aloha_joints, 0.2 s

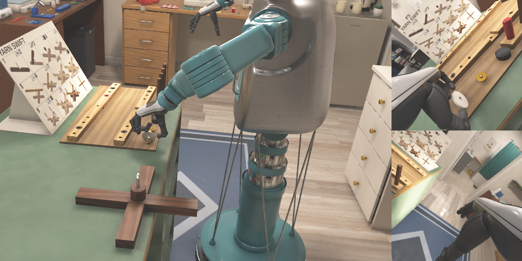R joints 46 124 -49 138 80 -34 37, 349 -419 1016, 0 0 -100, 100 0 0, 96, tips 15 -12 123, 21 106 124, 4 106 125. L joints 89 71 -120 136 18 -60 90, 392 269 832, -1 0 -100, -100 3 1, 33, tips 15 -14 111, 16 -81 112, 6 -43 74. Torso joints 287. Base. Camera 75 1348 1436, 14 -88 -46, -98 -19 8
[1.560, 1.234, -2.097, 2.367, 0.312, -1.049, 1.563, 0.35, 0.015, -0.014, 0.111, 0.016, -0.081, 0.112, 0.006, -0.043, 0.074, 0.801, 2.160, -0.863, 2.413, 1.405, -0.595, 0.646, 1.00, 0.015, -0.012, 0.123, 0.021, 0.106, 0.124, 0.004, 0.106, 0.125, 0.287, 0.000, 0.000, 0.000]

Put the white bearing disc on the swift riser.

[1.551, 1.228, -2.097, 2.362, 0.303, -1.050, 1.573, 0.37, 0.015, -0.012, 0.111, 0.016, -0.082, 0.111, 0.006, -0.043, 0.074, 0.801, 2.160, -0.862, 2.413, 1.405, -0.595, 0.646, 1.00, 0.015, -0.012, 0.123, 0.021, 0.106, 0.124, 0.004, 0.106, 0.125, 0.287, 0.000, 0.000, 0.000]
